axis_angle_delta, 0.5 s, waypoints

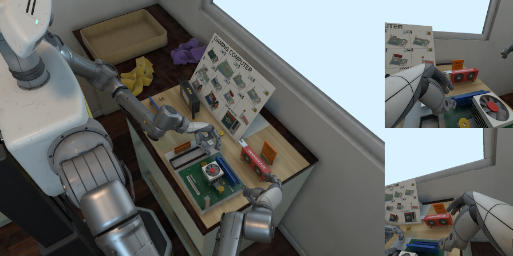R 529 -305 185, 13 75 -64, 99 -17 0, 69, tips 12 8 134, 26 94 136, 7 94 135, -11 43 71. L 516 -69 101, 8 -62 -78, -99 0 -10, 23, tips 15 -31 134, 26 -70 135, 7 -70 135, -11 -44 71. Base. Camera 81 -602 1133, 33 51 -79, 84 -54 0

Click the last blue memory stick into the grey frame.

right position: 0.0 0.0 0.0; rotation: -0.99 0.06 -0.13 0.1; thumb: 0.0 0.0 0.0; index: -0.1 0.1 0.0; middle: 0.0 0.1 0.0; ring: 0.0 0.0 0.0
left position: -3.1 19.1 2.1; rotation: 1.00 0.06 0.08 12.3; gripper: 2.3; thumb: 0.0 0.0 0.0; index: 0.0 0.0 0.0; middle: -0.1 -0.1 -0.1; ring: 0.0 0.0 0.0
base: 0.0 0.0 0.0
